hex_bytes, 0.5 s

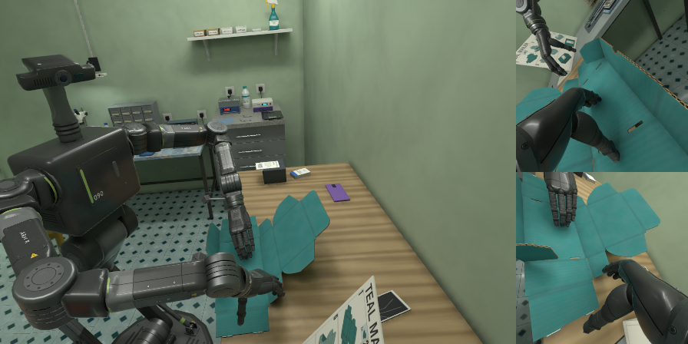R -54 633 533, -1 100 0, 65 0 76, 96, tips 16 -12 123, 21 106 124, 4 107 125, -13 107 122, -28 102 104. L -110 684 825, 19 98 -2, -5 3 100, 96, tips 14 12 122, 20 -105 124, 3 -106 125, -12 -107 122, -28 -104 103. Base. Camera 1548, -4 44 90, 100 8 0

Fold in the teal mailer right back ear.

79195AA218027F0A270008008008008008008008008008008008008008008008007FC804803800800800000800800800800800800800800800800800800800800800800800800
